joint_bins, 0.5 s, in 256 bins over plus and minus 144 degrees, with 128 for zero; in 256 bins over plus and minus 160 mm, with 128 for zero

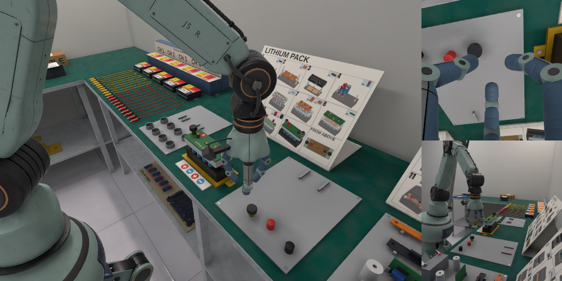R joints 29 13 110 7 48 -83, 369 -210 93, 0 0 -100, 66 75 0, 36, tips 0 -26 146, 23 13 147, -22 13 147. Torso joints 178. Base. Camera 73 -491 490, 48 67 -57, 79 -62 -5

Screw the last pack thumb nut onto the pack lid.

130 132 128 129 124 90 65 128 128 128 128 128 128 128 128 128 128 128 128 128
